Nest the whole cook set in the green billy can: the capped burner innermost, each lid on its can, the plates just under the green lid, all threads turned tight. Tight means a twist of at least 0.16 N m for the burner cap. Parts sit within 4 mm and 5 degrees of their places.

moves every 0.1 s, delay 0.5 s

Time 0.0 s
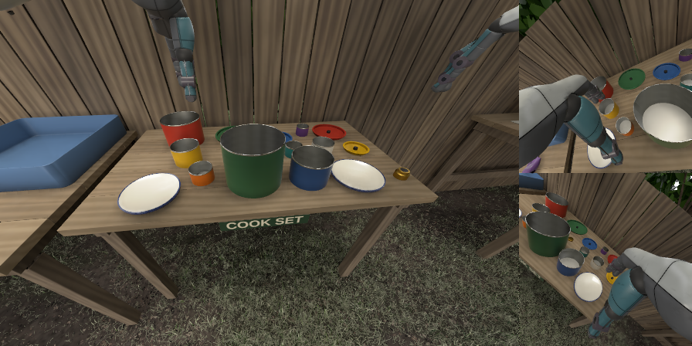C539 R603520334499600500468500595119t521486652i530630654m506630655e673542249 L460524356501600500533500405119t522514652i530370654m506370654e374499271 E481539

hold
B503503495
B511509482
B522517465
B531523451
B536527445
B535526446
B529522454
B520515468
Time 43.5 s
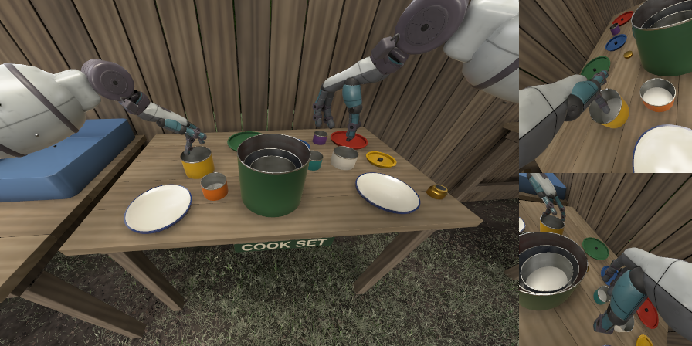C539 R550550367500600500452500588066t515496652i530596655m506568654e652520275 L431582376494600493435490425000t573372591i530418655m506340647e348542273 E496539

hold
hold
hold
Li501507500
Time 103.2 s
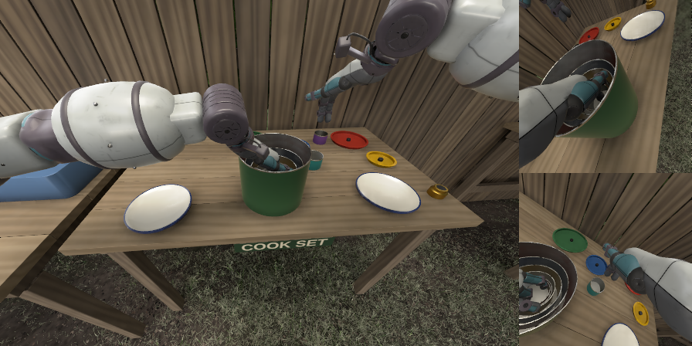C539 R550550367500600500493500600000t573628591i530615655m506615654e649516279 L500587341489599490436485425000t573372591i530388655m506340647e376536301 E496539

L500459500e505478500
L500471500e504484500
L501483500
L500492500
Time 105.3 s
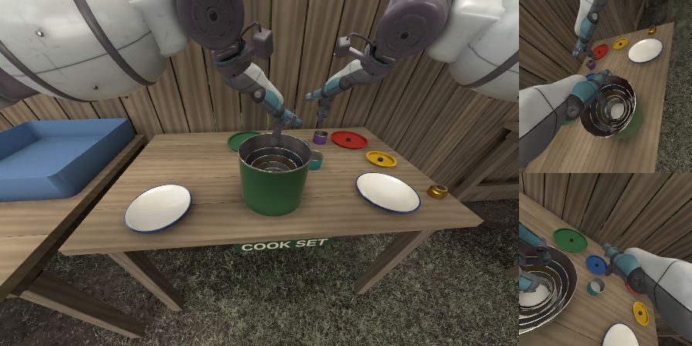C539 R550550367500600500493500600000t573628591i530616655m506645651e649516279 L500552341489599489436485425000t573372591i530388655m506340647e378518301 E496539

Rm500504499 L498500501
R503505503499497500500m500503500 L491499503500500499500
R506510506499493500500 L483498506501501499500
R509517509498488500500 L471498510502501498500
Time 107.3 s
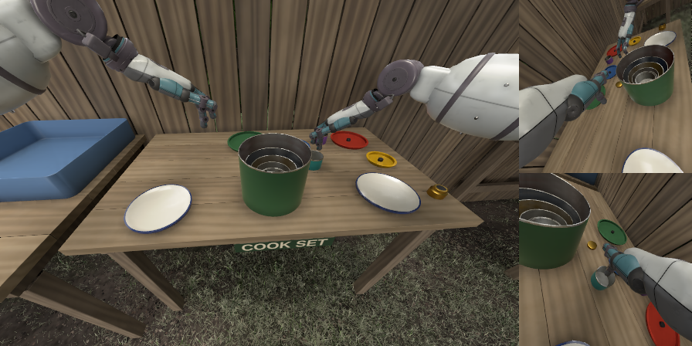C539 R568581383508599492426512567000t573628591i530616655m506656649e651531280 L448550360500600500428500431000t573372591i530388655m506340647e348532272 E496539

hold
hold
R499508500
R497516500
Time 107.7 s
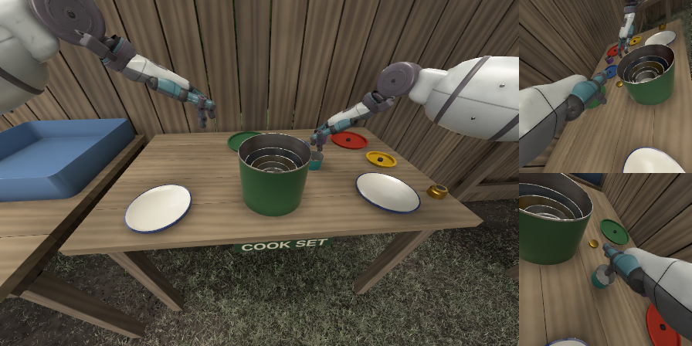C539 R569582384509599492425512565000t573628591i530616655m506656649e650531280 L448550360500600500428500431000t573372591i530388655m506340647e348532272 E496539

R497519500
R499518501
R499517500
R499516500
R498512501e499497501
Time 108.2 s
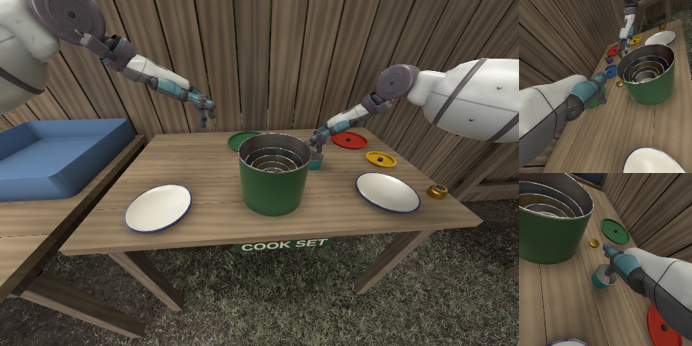C539 R568585384509599492425512565000t573628591i530616655m506656649e650532281 L448550360500600500428500431000t573372591i530388655m506340647e348532272 E496539

R497508502e497494504
R498503501
hold
R501499500500501500500
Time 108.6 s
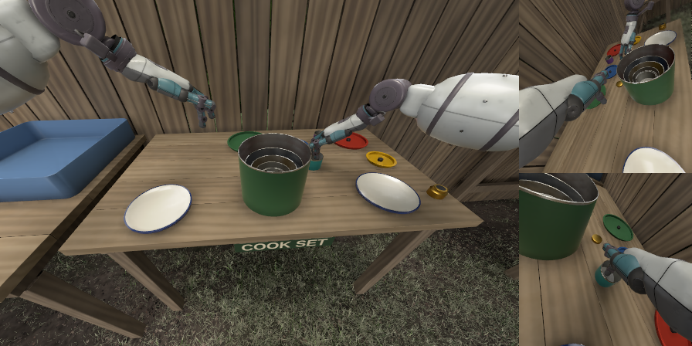C539 R568593384509599492425512565000t573628591i530616655m506656649e650534281 L448550360500600500428500431000t573372591i530388655m506340647e348532272 E496539

hold
hold
Ri500495500
Ri500493501
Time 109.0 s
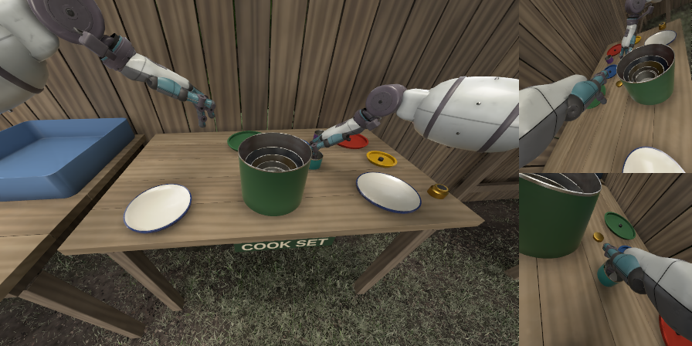C539 R567594384509599492425512565000t573628591i530616655m506656649e650532281 L448549360500600500428500431000t573372591i530388655m506340647e348531271 E496539

Ri500493501
Ri500493500
Ri500493500m499500499
Rm499502498
Rm498503497
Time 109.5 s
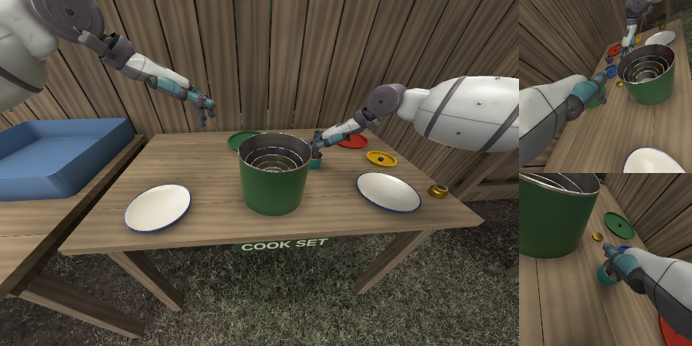C539 R567594384509599492426512566000t573628591i530613655m506656649e650532281 L448549360500600500428500431000t573372591i530388655m506340647e348531272 E496539

Rm497506497
hold
Rm497504498
Rm497504498
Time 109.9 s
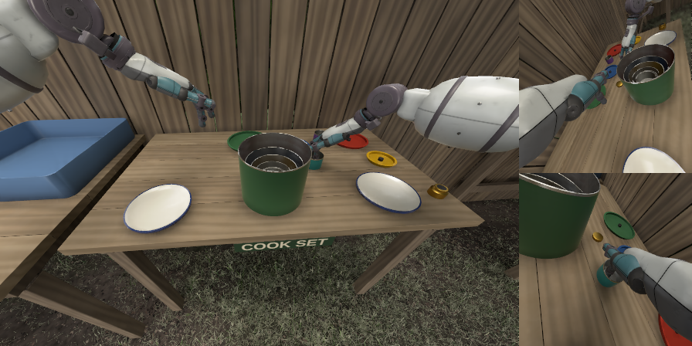C539 R567594384509599492425512566000t573628591i530608655m507653650e650532281 L448549360500600500428500431000t573372591i530388655m506340647e348531272 E496539

Rm498504499
Rm499503499
R500498500m500503499
R499490500m501505498
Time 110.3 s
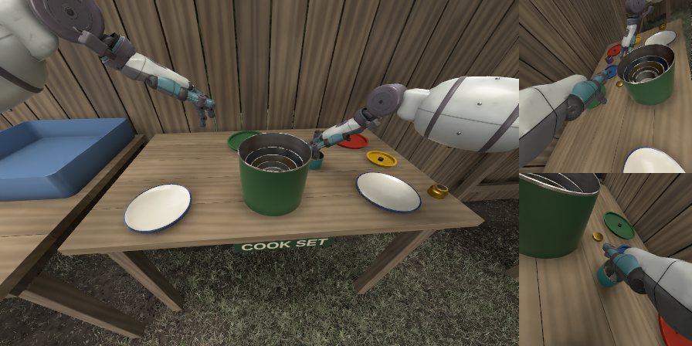C539 R567594384509599492425512566000t573628591i530609655m506654649e650532282 L448549360500600500428500431000t573372591i530388655m506340647e348531272 E496539

R498479499
R495465495m501506497
R491456491m499506497e500488498
R486451487m498506497
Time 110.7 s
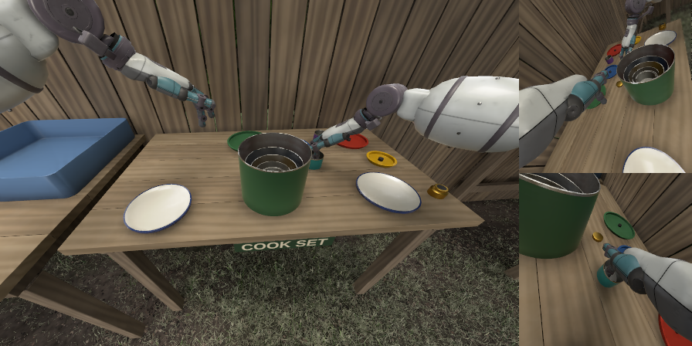C539 R567594384509599492426512566000t573628591i530609655m505653650e650531281 L448549360500600500428500431000t573372591i530388655m506340647e348531272 E496539

R483451484m496506497
R482450483m496506497
R482450483m496506497e496482501
R480452481e495483502
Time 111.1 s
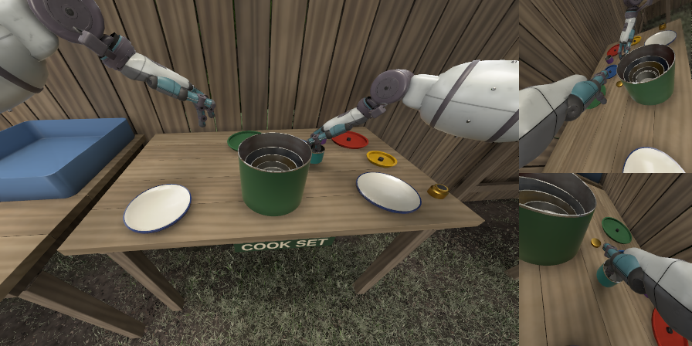C539 R565581382509599492425512566000t573628591i530608655m508655649e650527281 L448550360500600500428500431000t573372591i530388655m506340647e348531272 E496539

R478457478e495484502
R471469471e496486501
R465482466e496487501
R462493463i500494501m498506497e495490503
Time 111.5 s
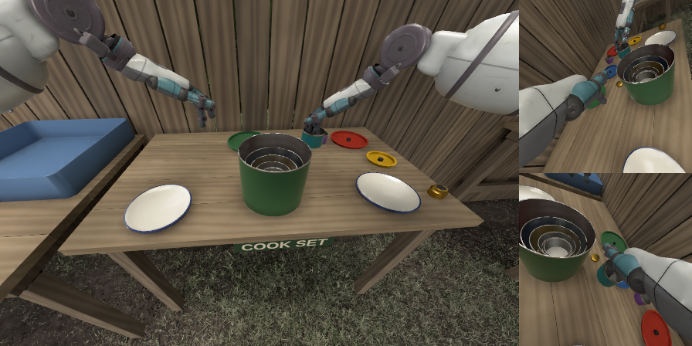C539 R557559375509599493425512566000t573628591i530609655m506655649e649519281 L448550360500600500428500431000t573372591i530388655m506340647e348531272 E496539

R461498462e496492503
R462501463e494492505
R466501467i501494500m499506497e493492506 L500500500
R476502476e493495506
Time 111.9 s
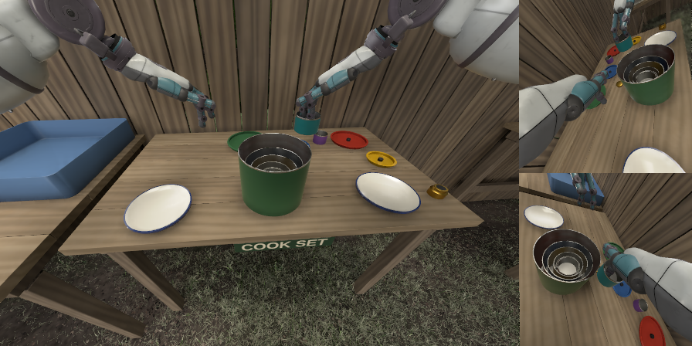C539 R545545363509599492426512566000t573628591i529609655m505655649e647513281 L448550360500600500428500431000t573372591i530388655m506340647e348532272 E496539

R485502485m499507497
R492502492m498507497
R496501496
Rm498505497
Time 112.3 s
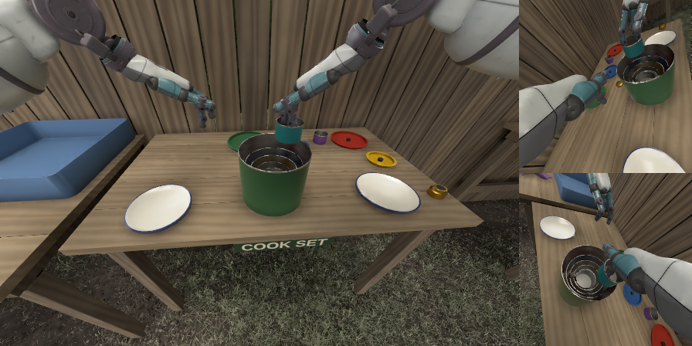C539 R529545347510599493426512566000t573628591i529609656m505655649e644509283 L448550360500600500428500431000t573372591i530388655m506340647e348532272 E496539

R499500499i500494500
hold
hold
Ri501495500
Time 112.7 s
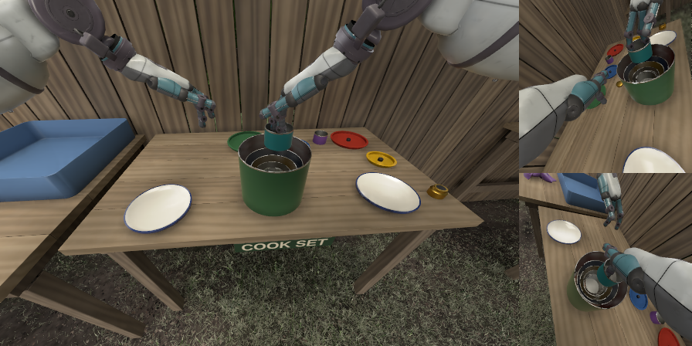C539 R524546343509599492426512566000t573628591i529610655m506656650e643508285 L448550360500600500428500431000t573372591i530388655m506340647e348531272 E496539

hold
R500501501
R498507504500500499500
R496516506500500498500
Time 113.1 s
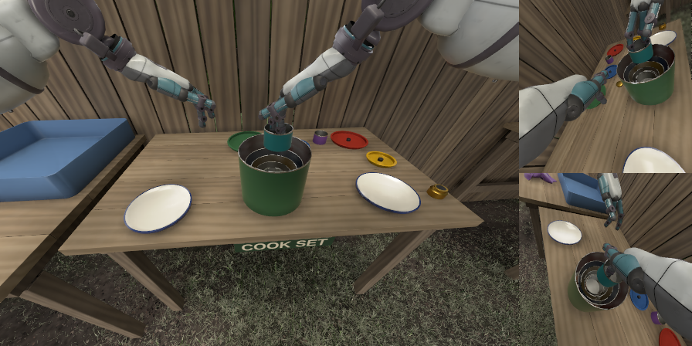C539 R524546342509599492426512566000t573628591i529609655m506655650e643508285 L448550360500600500428500431000t573372591i530388655m506340647e348531272 E496539

R496529505
R498539502e501515504
R500541500500499500500e503519503
R501537500m499506497e504516501
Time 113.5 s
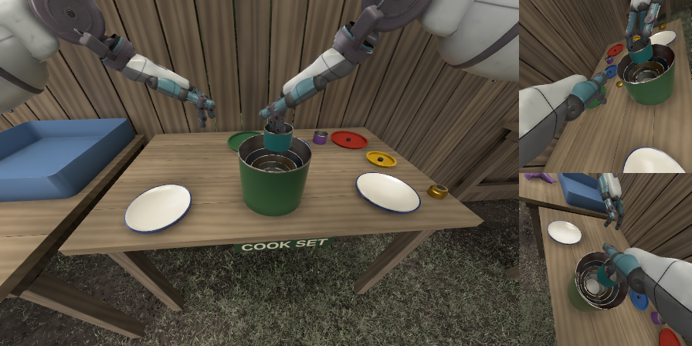C539 R523547343510599492426513566000t573628591i529609655m506655650e642508285 L448550360500600500428500431000t573372591i530388655m506340647e348532272 E496539

R500526500e502511501
R499515499
R499507499m498506497
R500505500
